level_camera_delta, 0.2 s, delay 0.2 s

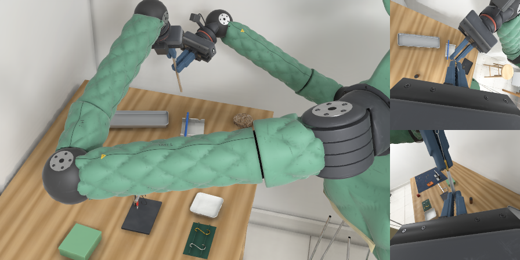R -27 924 1444, -61 33 -72, -77 -1 64, 7. L -45 859 1415, 24 84 50, 97 -16 -18, 3. Camera 2053, 2 63 78, 100 -3 0

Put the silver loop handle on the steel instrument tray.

R501500500500500501493 L496501502519586524501
